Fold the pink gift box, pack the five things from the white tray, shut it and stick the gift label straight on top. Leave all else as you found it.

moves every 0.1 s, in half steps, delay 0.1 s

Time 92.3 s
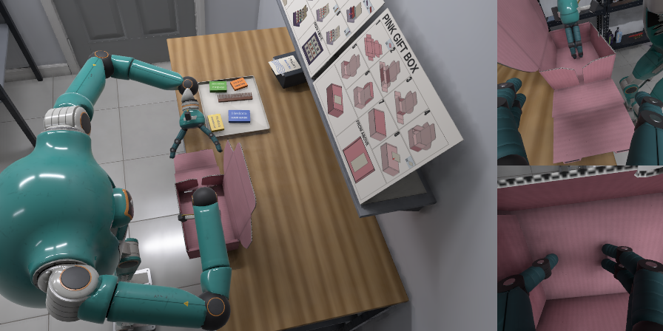C559 R487819378500600502481498598060t500461646i512537646m488537647e496763302 L474801442516545412403525495126t500582641i512419642m488419643e392765502

Rt500503502 L487486518518516469500i500511504m500512503e481468507
L484490520518514469500t500494502i500511502m500511501
L482492519518516467500t500496501i500513500m500512500
L482498521518516465500t500496501i500511500m500512500
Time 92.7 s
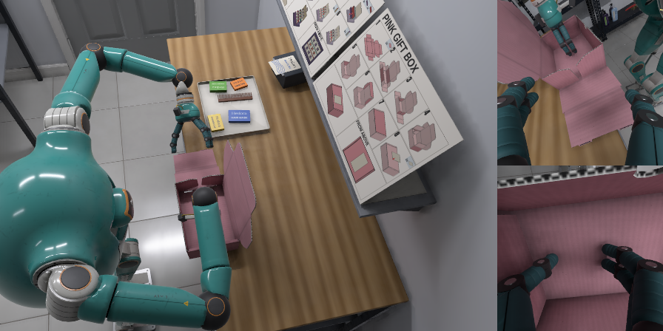C559 R487819378500600502481498598060t500461646i512537646m488537647e496763303 L470798446518552417413547511121t500572645i512432647m488434647e387758503

L478504525519516461500t500492500i500511500m500511500
L461520536521520451500t500490500i500511500m500512500
Rt500504501 L447538546522526441500t500490500i500511500m500512500
L444556555523528439500t500491500i500511500m500512500
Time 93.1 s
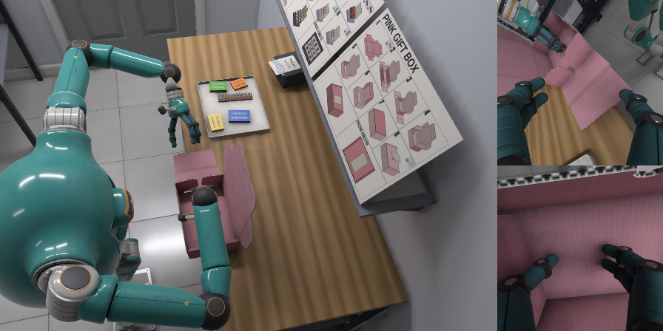C559 R487819378500600502481498598059t500461646i512537646m488537647e496763303 L463801453525557422437571532098t500563646i512446647m488449647e377755503

L450566556522526441500t500491500i500511500m500512500e426560469
L466572543516520456500t500491499i500512500m500512500e454554474
Rt500504500 L483574526508514475500t500491500i500512500m500512500
L499582506504506489500t500490500i500512500m500512500
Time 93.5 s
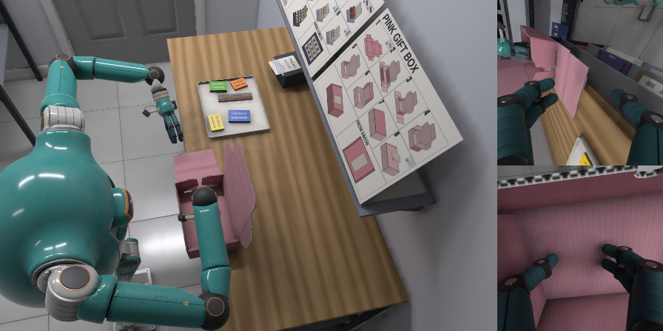C559 R487819378500600502481498598059t500461646i512537646m488537647e496762302 L453816463534556425474583550074t500552646i512459647m488463647e362766497

L510582492503502496500t500490500i500512500m500512500
L513554474t500490500i500512500m500512500
L514516464t500489500i500513500m500511500
L512488466506500503500t500488500i500507500m500505500
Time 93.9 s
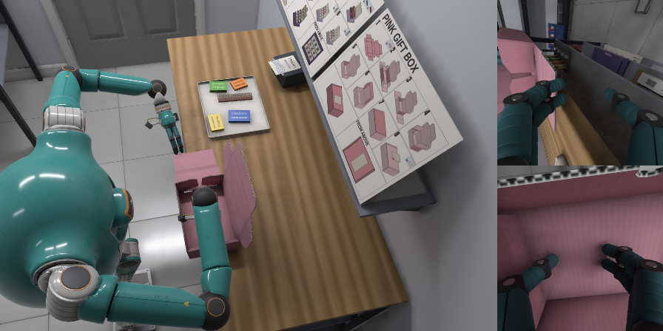C559 R487820378500600502481498598059t500461645i512537646m488537647e496763302 L455829460534556425478583551049t500540646i512473647m488476647e363777494

L509470473511502506500t500488500i500505500m500504500
L508448477520506512500t500487499i500499501e521428532
L508430477530510513500t500488499e538400539
Rm500501500 L511422471534516514500t500494498i500498501m500498501
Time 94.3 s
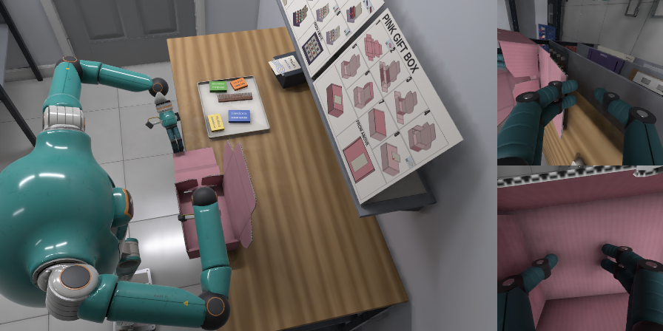C559 R487820378500600502481498598060t500460645i512537646m488537647e496763302 L456821456529566431475575562020t500526646i512489644m488489644e365769498

L514424468536520514500t500490497i500502500m500503500
Rt500505502 L515426462532518514500t500489496i500505499m500505499
Rt500505502 L516428452525514510500t500492497i500503499m500502500
Rt500505502 L519432438513508504500t500503502i500489503m500488504
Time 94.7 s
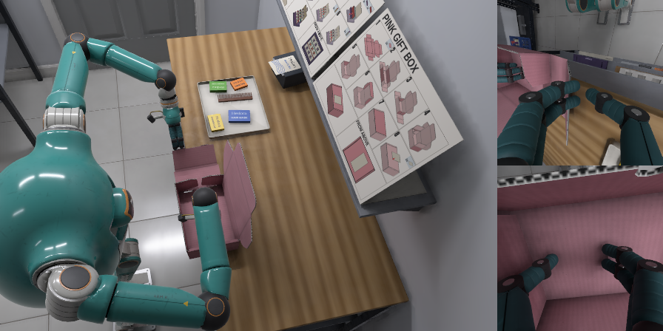C559 R487820378500600502481498598059t500461645i512537646m488538647e496763302 L458804449515584447478555581003t500514642i512493643m488495642e378748504

L520442430t500506504i500486505m500483506
L521458424492500499500i500485505m500481506
Rt500505501 L523474427482500497500i500489503m500486504
L516488454486500498500m500490501
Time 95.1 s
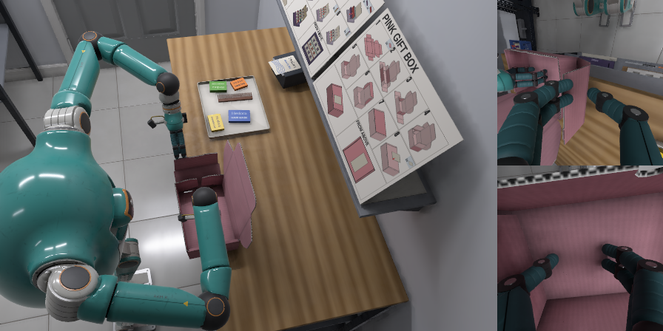C559 R487819378500600502481499598059t500461646i512537646m488538647e496762302 L462793434514584447480555581021t500519645i512481647m488481647e390746504

Lm500494501
Li500502499m500497500
Li500505499m500499500
Lm500501500
